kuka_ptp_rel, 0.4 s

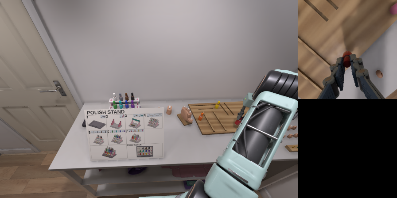R joints 45 54 -3 62 6 58 -21, 494 -484 123, 10 -5 -99, -49 -87 -1, 14. Torso joints 417. Base. Head -2 40. Camera 5 132 713, 76 -3 -65, -3 -100 0

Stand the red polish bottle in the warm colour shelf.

PTP_REL {A1 -7.08, A2 -11.49, A3 -0.48, A4 14.43, A5 -0.71, A6 -3.15, A7 6.33}
GRIP(8.8)
